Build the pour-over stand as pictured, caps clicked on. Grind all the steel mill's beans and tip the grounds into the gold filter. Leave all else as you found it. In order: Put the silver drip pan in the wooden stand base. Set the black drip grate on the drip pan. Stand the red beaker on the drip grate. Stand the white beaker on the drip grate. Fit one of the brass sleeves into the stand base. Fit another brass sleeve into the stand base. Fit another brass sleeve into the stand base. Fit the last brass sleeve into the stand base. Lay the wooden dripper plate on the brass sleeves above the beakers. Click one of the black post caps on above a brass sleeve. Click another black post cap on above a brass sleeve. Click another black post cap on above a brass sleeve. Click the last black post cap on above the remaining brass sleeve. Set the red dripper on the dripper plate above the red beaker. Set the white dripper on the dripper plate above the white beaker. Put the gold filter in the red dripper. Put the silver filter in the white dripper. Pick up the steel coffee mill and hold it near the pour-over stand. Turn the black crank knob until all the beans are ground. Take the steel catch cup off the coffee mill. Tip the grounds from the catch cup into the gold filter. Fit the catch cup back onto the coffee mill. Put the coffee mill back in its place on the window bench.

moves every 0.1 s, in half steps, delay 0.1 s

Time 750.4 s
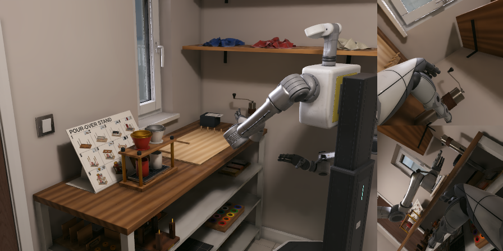C515 R646683738423485439442480579104t509490633i525607636m506613635r489613632e753647706 L598630814542480588590516460104t509510633i525387634m506388635r489387632e561629685

hold
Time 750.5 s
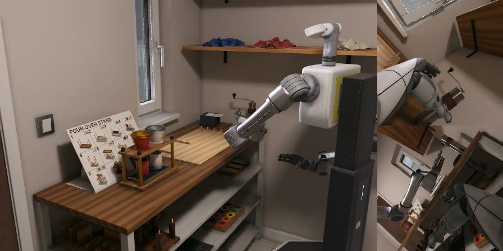C515 R646683738423485439442480579104t509490633i525607636m506613635r489613632e753647706 L598630814542480588590516460104t509510633i525387634m506388635r489387632e561629685

done
